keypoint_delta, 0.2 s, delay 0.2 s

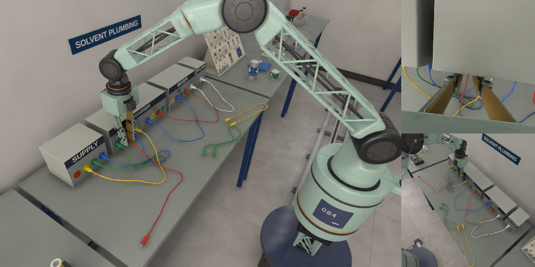R -277 763 845, -1 100 0, 51 0 86, 30. Camera 1651, 3 65 76, 100 -5 0

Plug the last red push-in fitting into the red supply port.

R527482481501501500500501501
